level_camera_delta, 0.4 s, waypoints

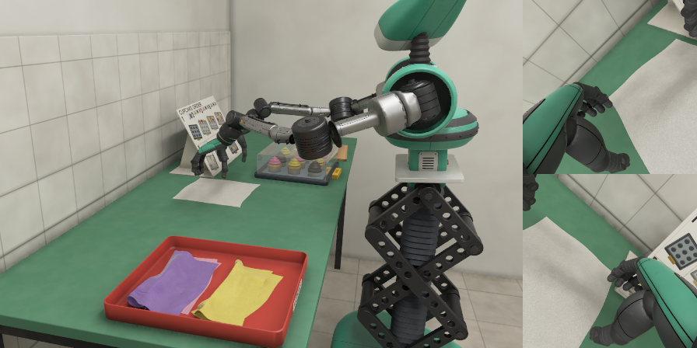R -102 479 1703, -3 100 -1, -98 -2 17, 72, tips 15 3 124, 21 91 125, 4 90 125, -12 91 122, -28 93 108. L -159 478 1510, -1 100 2, 92 2 -40, 73, tips 14 -2 124, 21 -91 125, 4 -91 125, -13 -91 122, -28 -93 108. Base. Camera 585, 1 30 95, 100 -2 0

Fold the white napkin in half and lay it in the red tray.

R500499498500500500501t500501500i500500500m500500500r500500500l500500500 L500500498500500500501t500500500i500500500m500500500r500500500l500500500 B503475499
